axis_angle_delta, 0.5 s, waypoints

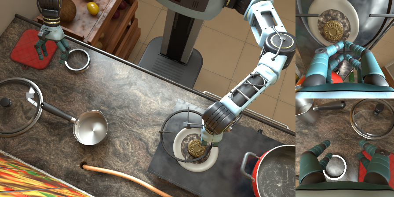R 536 -385 141, 61 14 -78, 21 -98 0, 66, tips 18 -42 131, 19 41 131, -19 41 131, -19 -41 131. L 584 288 189, -4 15 -99, -96 -30 -1, 0, tips 19 5 131, 19 -8 131, -19 -8 131, -19 6 130. Camera 832 128 1041, -31 -10 -94, -41 91 4

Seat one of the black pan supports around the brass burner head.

right position: 0.0 0.0 0.0; gripper: 6.6; thumb: 0.0 -0.1 0.0; index: 0.0 0.0 0.0; middle: 0.0 0.0 0.0; ring: 0.0 0.0 0.0
left position: 0.3 4.7 -2.1; rotation: -0.49 -0.19 0.85 16.7; thumb: 0.0 -2.2 -1.3; index: 0.0 3.5 -2.6; middle: 0.0 3.5 -2.5; ring: 0.0 -3.2 -2.4
